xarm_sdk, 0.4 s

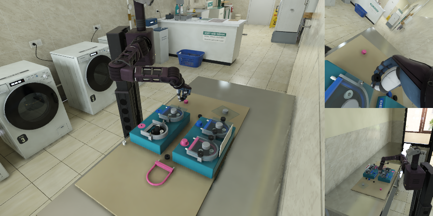R 345 -384 154, 1 0 -100, 52 86 0, 17, tips 12 22 104, 20 52 105, 6 52 106, -9 36 47, -18 35 43. Base. Camera 399 -1299 691, -15 82 -55, 99 15 -5
arm.set_servo_cartesian([344.8, -384.0, 154.4, 179.9, 0.4, 149.0])
arm.set_gripper_position(183)
arm.move_thumb(12.3, 21.9, 104.2)
arm.move_index(19.7, 51.9, 105.4)
arm.move_middle(5.7, 51.9, 105.9)
arm.move_ring(-8.6, 35.9, 46.9)
arm.move_little(-18.3, 35.2, 42.9)
base.move(0.0, 0.0, 0.0)

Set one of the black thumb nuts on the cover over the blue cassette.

arm.set_servo_cartesian([324.3, -387.8, 133.5, 179.9, -0.1, 155.2])
arm.set_gripper_position(22)
arm.move_thumb(13.4, 36.7, 100.2)
arm.move_index(19.2, 45.1, 103.3)
arm.move_middle(5.3, 44.1, 102.8)
arm.move_ring(-8.7, 36.1, 46.6)
arm.move_little(-17.8, 34.4, 43.6)
